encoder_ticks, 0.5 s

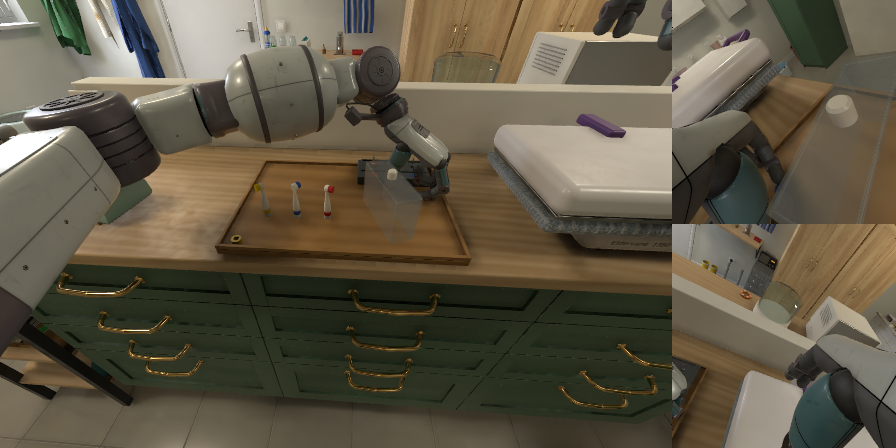R joints 149 48 -75 104 -98 96 -126, 730 -186 321, 0 0 -100, 100 0 0, 119, tips 21 -14 152, 30 130 154, 6 130 155. L joints 124 36 -83 89 116 -68 -48, 770 16 12, 1 -3 -100, 10 99 -3, 3, tips 24 -41 133, 27 -74 135, 8 -54 86. Torso joints 286. Camera 257 26 345, 73 24 -65, 31 -95 0
3738,2592,1196,3230,930,3146,618,119,21,-14,152,30,130,154,6,130,155,3462,2456,1101,3056,3366,1279,1507,3,24,-41,133,27,-74,135,8,-54,86,286

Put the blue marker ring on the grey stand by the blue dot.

3740,2592,1196,3230,931,3147,618,119,21,-14,152,30,130,154,6,130,155,3496,2457,1106,3057,3370,1266,1552,0,24,-42,132,27,-72,134,8,-54,86,285
